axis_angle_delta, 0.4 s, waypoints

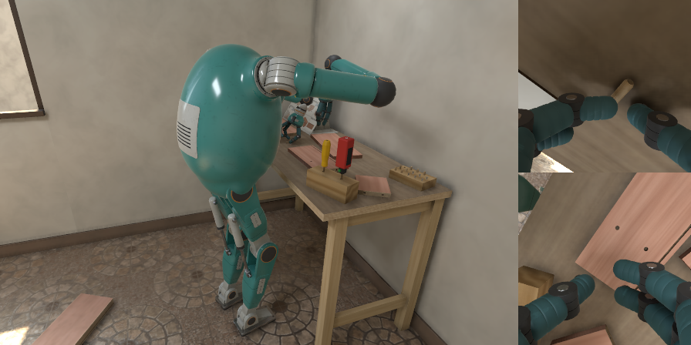R 343 -101 970, -12 7 -99, 92 39 -9, 14, tips 0 -16 145, 12 15 146, -12 15 147. L 440 233 782, -38 14 -91, 31 -91 -27, 24, tips 0 26 143, 12 0 131, -12 -30 133. Base. Camera -623 -1047 1325, 52 75 -41, 83 -56 1

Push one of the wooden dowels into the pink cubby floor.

right position: 0.1 0.0 0.0; rotation: 0.03 1.00 -0.06 0.1; gripper: 1.5; thumb: 0.0 0.0 0.0; index: 0.0 0.1 0.0; middle: 0.0 0.1 0.0
left position: -0.1 -0.1 -0.2; rotation: -0.43 -0.90 -0.02 1.7; gripper: 4.0; thumb: 0.0 1.2 -0.4; index: 0.0 -1.5 -0.1; middle: 0.0 0.3 -0.2
base: 0.0 0.0 0.0
